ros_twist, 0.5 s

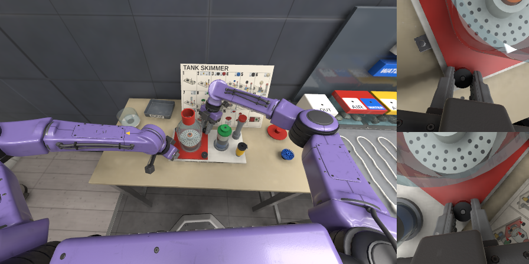R 548 -60 819, -21 23 -95, 73 68 0, 25. L 421 91 821, 25 -19 -95, -60 -80 0, 26. Base. Head -3 54. Camera 123 -3 1387, 59 -3 -81, -5 -100 0

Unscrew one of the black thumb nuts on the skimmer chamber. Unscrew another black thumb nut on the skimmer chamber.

right_twist: {linear: {x: -0.005, y: 0.005, z: 0.000}, angular: {x: 0.00, y: 0.00, z: -0.03}}
right_gripper: {position: 0.040}
left_twist: {linear: {x: 0.006, y: -0.002, z: 0.001}, angular: {x: 0.00, y: 0.00, z: -0.03}}
left_gripper: {position: 0.041}
cmd_vel: {linear: {x: 0.000, y: 0.000}, angular: {z: 0.000}}
head: {pan: 0.00, tilt: 0.00}
